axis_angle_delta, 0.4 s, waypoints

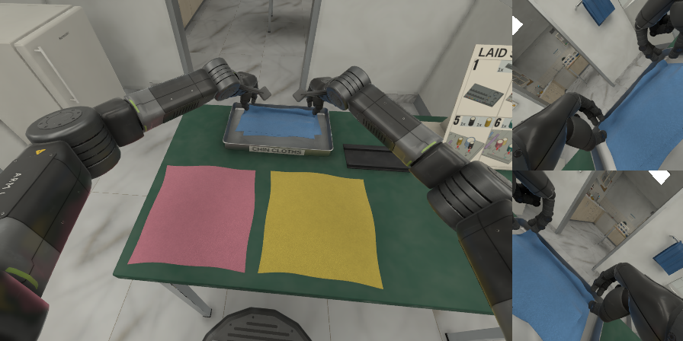R 721 -109 62, 27 0 -96, 94 21 27, 15, tips 15 32 124, 24 62 126, 6 61 125, -10 40 66, -22 39 60. L 722 95 63, 26 0 -96, -93 28 -25, 15, tips 14 -32 125, 24 -62 126, 6 -62 125, -10 -40 66, -21 -39 60. Base. Head 6 49. Camera 96 8 516, 62 6 -78, 10 -100 0

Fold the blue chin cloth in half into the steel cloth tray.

right position: -3.7 -0.1 1.5; rotation: -0.16 0.70 0.69 11.1; gripper: 1.5; thumb: 0.0 0.0 0.0; index: 0.0 -0.1 -0.1; middle: 0.0 0.0 0.0; ring: 0.0 0.0 0.0; little: 0.0 0.0 0.0
left position: -3.7 -0.1 1.5; rotation: 0.08 0.89 -0.46 8.1; gripper: 1.6; thumb: 0.0 0.0 0.0; index: 0.0 0.0 0.0; middle: 0.0 0.0 0.0; ring: 0.0 0.0 0.0; little: 0.0 0.0 0.0
base: 0.0 0.0 0.0
head: 0.1 -0.1
